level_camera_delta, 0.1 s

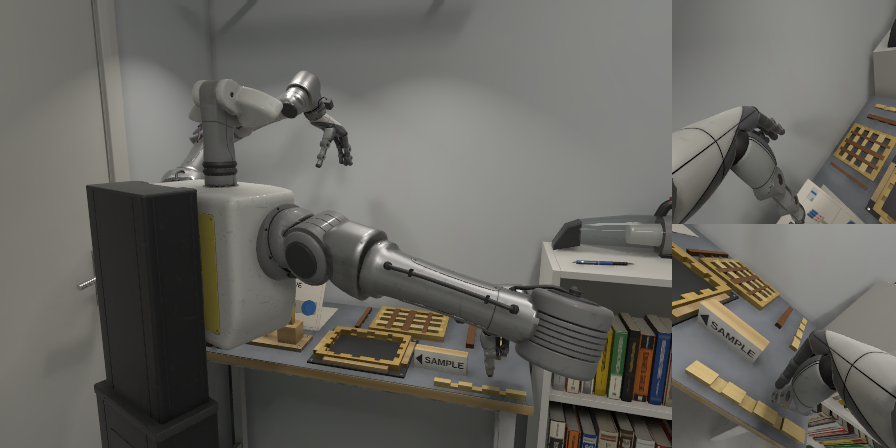R 357 550 1026, 1 100 3, 31 -4 95, 0, tips 16 34 134, 19 52 135, 7 47 80, -11 43 71. L -4 101 1412, 0 100 0, -65 0 -76, 104, tips 9 10 133, 25 -112 135, 6 -113 135, -11 -113 131. Base. Camera 602, 0 20 98, 100 1 0

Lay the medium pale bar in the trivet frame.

R486487495500500500510t499497500i497520501m500501500r500500500 B500500500
